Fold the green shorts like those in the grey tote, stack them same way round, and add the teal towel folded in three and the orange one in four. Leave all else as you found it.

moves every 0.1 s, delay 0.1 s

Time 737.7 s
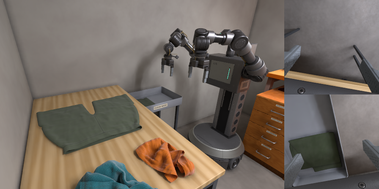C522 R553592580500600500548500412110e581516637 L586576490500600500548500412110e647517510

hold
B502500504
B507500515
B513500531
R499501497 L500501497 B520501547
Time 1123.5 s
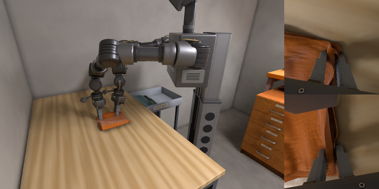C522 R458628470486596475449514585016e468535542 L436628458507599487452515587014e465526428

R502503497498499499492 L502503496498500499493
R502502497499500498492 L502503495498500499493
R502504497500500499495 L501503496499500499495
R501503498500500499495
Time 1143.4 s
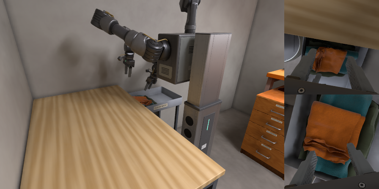C522 R510629582461591514556511582057e569539620 L471587554489599507452488587056e438489515

R483527504496516503503e493523489 L487496496500500498503
R484527503496516503500 L488496496
R485526504496516503500 L490496497500500499500
R488525503497516503500 L492496498
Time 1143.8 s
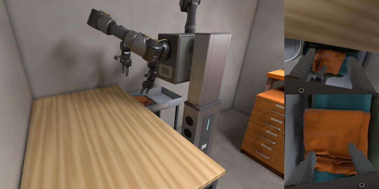C522 R503640584461590518572518567060e566549616 L466585552491599507452490587059e435489509

R491524503497516503500 L494497499499500499500
R494522502497515503500 L496498499
R497520500497510502500 L498499499500500499500
R500519497
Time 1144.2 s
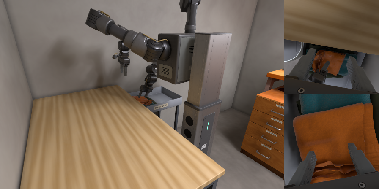C522 R499650585462590522584524548060e565560611 L463584552493600506452491587059e433489505

R503516496
R503512495
R504507494
R504502493
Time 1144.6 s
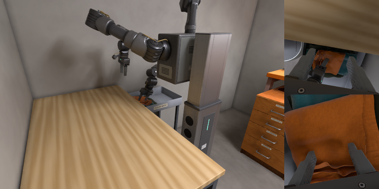C522 R500656583462590522585524547060e565564610 L463584552493600506452491587059e433489505

R504499493 L500500500
R505499492
R505500491
R506500491
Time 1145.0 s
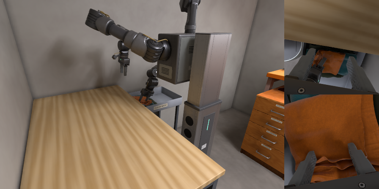C522 R502655581462590522585524547060e565565609 L463584552493600506452491587059e433489505

R505499491
R506499490
R506500490
R506500490
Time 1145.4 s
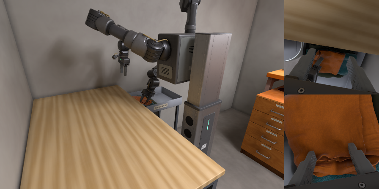C522 R504655577462590522585524547060e565566608 L463584552493600506452491587059e433489505

R505498490
R506497489e495499495
R506496488
R506495489
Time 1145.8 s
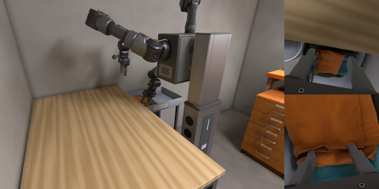C522 R507654572462590522585524548060e563567606 L463584552493600506452491587059e433489505

R505494491
R505492493
R504489495499500499500
R504486497498500499500
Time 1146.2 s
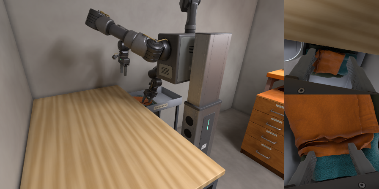C522 R509651569462590521585524547060e562566606 L463584552493600506452491587059e433489505

R504481499497499498500
R506477500496499498500
R507471501496499498500e495469511
R508468502496499497500e493460511
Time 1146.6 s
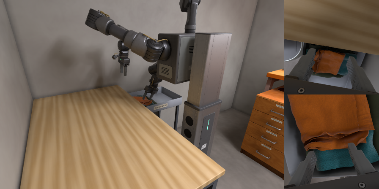C522 R511642569464592516585525547060e562559609 L463584552493600506452491587059e433489505

R508464503497499497500e491450510
R509464503497499497500e496455510
R506477502e498471506
R503490501
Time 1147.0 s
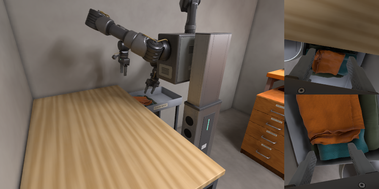C522 R514629570466593512585524547060e560542613 L463584552493600506452491587059e433490505

R501499500499500500500
R500500500
hold
R503492503500500499500e499487501
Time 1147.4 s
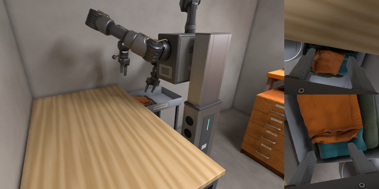C522 R514629570467594511585525547060e560542613 L463584552493600506452491587059e433489505

R508479508499500498500e502467506
R514467512499499497500e507457512
R517465515498499496500e514461515
R519467516498499496500
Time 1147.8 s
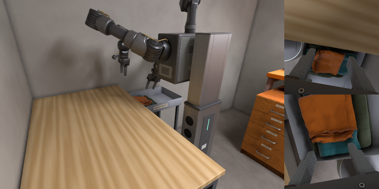C522 R518618573470595510585522547060e563528617 L463584552493600506452491587059e433490505

R520468517498500496500
R521471517499500496500
R522473518499499495500
R523477518498500495500
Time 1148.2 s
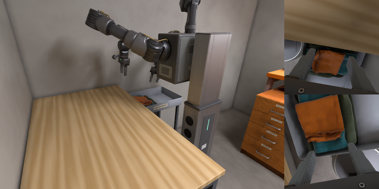C522 R527606580475596508586519548060e573517623 L463584552493600506452491587059e433489505

R525479520498501496500
R527481521498502496500e533476513
R528481522498502496500e534468509
R529482522498502495500e536472509
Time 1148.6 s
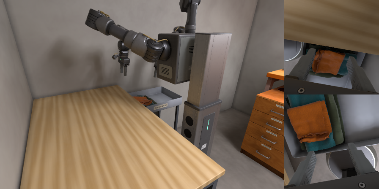C522 R537598589480598505588515545060e586507628 L463584552493600506452491587059e433490505

R531483523498502495500e540480511
R533485524498502495500e543487512
R535487525498502496500e545489510
R537488527498502495500
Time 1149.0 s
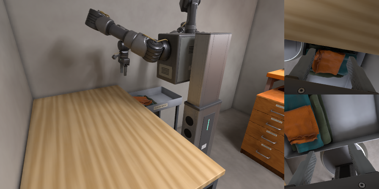C522 R548592597486599503590512543060e598502631 L463584552493600506452491587059e433489505

R537490527498502495500
R529493521498502496500
R515497510
R504499503
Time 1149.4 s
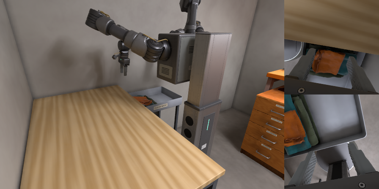C522 R562589606491600501591508540060e617500634 L464584552493600506452491587059e433489505

hold
hold
hold
hold
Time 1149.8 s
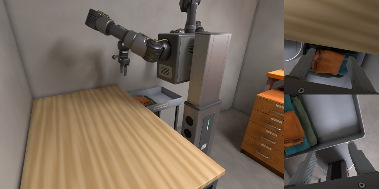C522 R562589606491600501591508540060e617499634 L463584552493600506452491587059e433489505

hold
hold
hold
hold
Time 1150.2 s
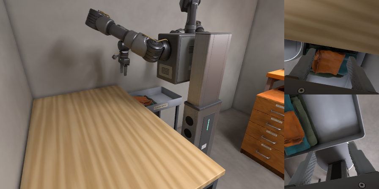C522 R562589606491600501591508540060e617499634 L463584552493600506452491587059e433489505

hold
hold
hold
hold
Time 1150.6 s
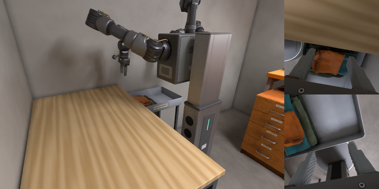C522 R562589606491600501591508540060e617499634 L463584552493600506452491587059e433489505

hold
hold
hold
hold
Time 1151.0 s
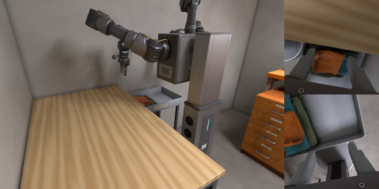C522 R562589606491600501591508540060e617499634 L463584552493600506452491587059e433489505

done
